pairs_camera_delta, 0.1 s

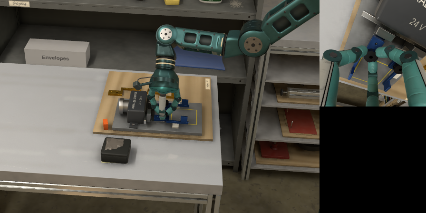R 11 18 1701, -3 83 56, 10 -55 83, 18, tips 0 -19 152, 13 7 150, -16 9 152. Base. Camera 1925, 3 -83 -56

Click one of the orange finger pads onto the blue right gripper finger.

position x=+1 y=+0 z=-2 rotation rx=-0.1 ry=+9.3 rz=+6.8 grip=+3 thumb thumb_x=+0 thumb_y=+31 thumb_z=-19 index index_x=-31 index_y=-18 index_z=-25 middle middle_x=+36 middle_y=-21 middle_z=-30 | base forward=+0 left=+0 turn_left=+0.0
